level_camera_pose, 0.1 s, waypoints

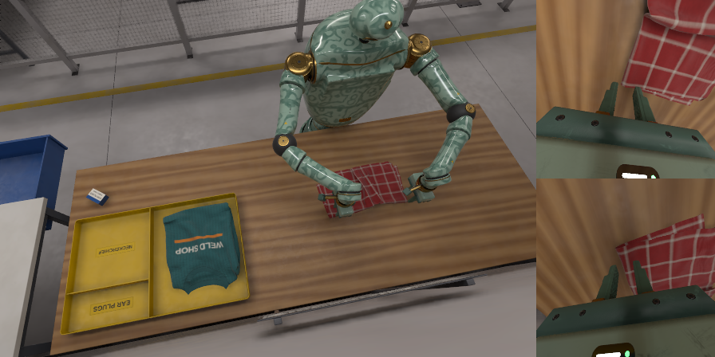R 264 1072 350, 1 100 0, -15 0 99, 27. L 578 1074 409, -1 100 0, -16 0 99, 27. Base. Camera 1137, -2 91 42, 100 3 0
R566768338501600500485500599027 L644768352499600500484500599027 B500500500

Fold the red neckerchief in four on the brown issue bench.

R566771337501600500482500598023 L644772352499600500481500598023
